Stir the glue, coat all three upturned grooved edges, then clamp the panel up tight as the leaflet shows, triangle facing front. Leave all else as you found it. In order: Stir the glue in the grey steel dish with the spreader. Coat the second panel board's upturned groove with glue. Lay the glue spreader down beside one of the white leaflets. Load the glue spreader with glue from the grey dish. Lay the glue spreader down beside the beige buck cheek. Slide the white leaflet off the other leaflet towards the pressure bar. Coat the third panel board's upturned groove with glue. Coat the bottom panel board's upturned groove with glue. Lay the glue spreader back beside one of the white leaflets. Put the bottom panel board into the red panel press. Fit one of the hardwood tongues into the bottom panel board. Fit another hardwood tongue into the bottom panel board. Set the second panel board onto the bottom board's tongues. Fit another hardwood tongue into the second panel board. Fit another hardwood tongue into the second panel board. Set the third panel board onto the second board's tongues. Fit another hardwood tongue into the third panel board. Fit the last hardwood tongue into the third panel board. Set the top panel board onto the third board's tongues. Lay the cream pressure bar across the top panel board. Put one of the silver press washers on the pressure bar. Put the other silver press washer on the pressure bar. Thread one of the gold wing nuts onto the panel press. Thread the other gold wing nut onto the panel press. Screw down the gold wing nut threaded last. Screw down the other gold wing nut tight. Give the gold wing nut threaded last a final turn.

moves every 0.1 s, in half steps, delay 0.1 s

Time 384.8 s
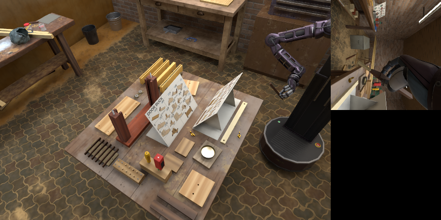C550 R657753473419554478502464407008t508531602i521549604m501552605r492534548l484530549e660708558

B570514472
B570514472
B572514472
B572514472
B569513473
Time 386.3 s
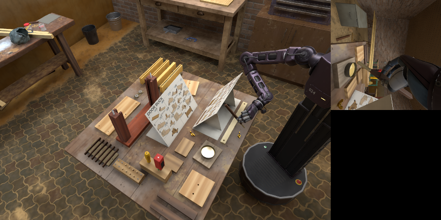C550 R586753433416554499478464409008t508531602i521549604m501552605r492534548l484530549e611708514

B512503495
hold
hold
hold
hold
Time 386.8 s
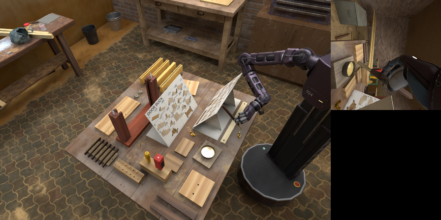C550 R584753432416554500477464409008t508531602i521549604m501552605r492534548l484530549e609708513

hold
R464508469504502499500
R428516445506504498500
R407526434512506497500
R403536440516506496500e459508430
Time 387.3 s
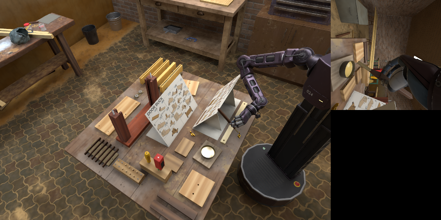C550 R573756424417555504475468409008t508531602i521549604m501552605r492534548l484530549e605711505

R400542450517506495500e461504429
R400546456519506494500e465502430
R399548463519506493500e472504429
R398548466519506493500e475504426
R399546467517506493500e479506422
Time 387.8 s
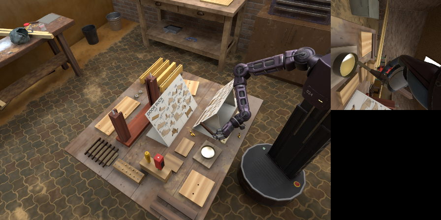C550 R550766415419557516469483407008t508531602i521549604m501552605r492534548l484530549e598712490

R406542469515504494500e483504421
R440526479
R477510492
R498500501500500500500
R503498501
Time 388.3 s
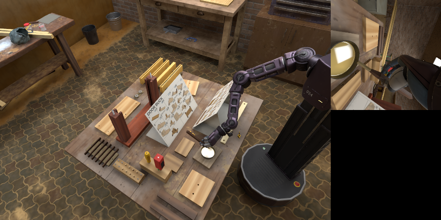C550 R534774410422558523466491406008t508531602i521549604m501552605r492534548l484530549e595713475

hold
R503510497499502503500
R506528498497504508500
R509542501494504511500
R510548503494504511500
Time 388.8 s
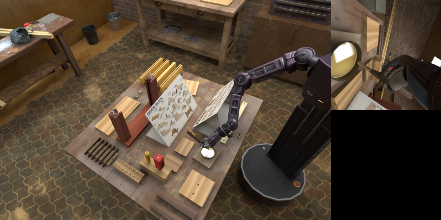C550 R534777410421556523465489407008t508531602i521549604m501552605r492534548l484530549e596715474

R507542501495504509500
R504532499
R505520502
R511508506
R508502514
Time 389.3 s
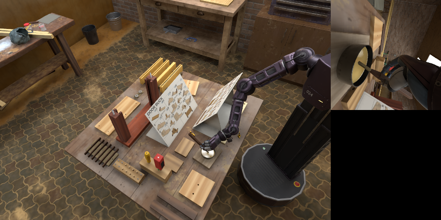C550 R535786410418553523464484408008t508531602i521549604m501552605r492534548l484530549e601723470

R495498519
R483498511
R476498494
R482498477
R495498465
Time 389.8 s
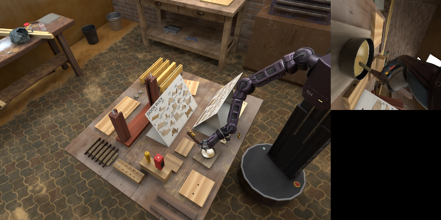C550 R532786411419553523464484408008t508531602i521549604m501552605r492534548l484530549e601723469

R511498470
R527498476e499500492
R534498493e499498507
R533498508
R521498520
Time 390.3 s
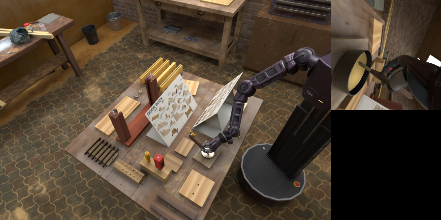C550 R537786407419553523464484408008t508531602i521549604m501552605r492534548l484530549e601723468

R502500525
R490498519
R493500509
hold
hold
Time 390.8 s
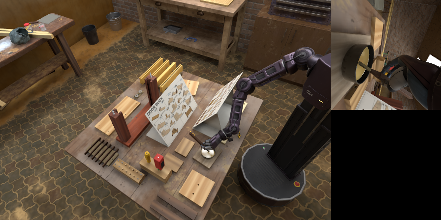C550 R536786411419553523464484408008t508531602i521549604m501552605r492534548l484530549e601723471

hold
R502498499
hold
R503496501
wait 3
R502478499
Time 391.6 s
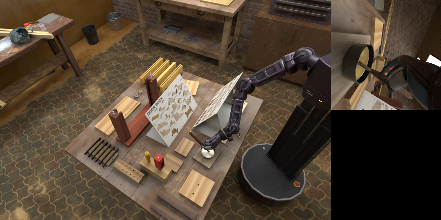C550 R536785412419553523464484408008t508531602i521549604m501552605r492534548l484530549e601723472

R502456499
R502444499
R506444500501500502500
R526442505498498505500
R548440513495496509500e496476553
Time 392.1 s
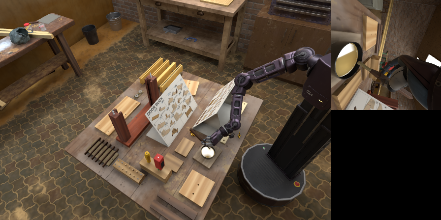C550 R538773412418552523464483408008t508531602i521549604m501552605r492534548l484530549e598717479

R570438519492494512500e504480563
R582438523489492515500e510486563
R587440523489492515500
R588440525490492517500
R587442523489494515500
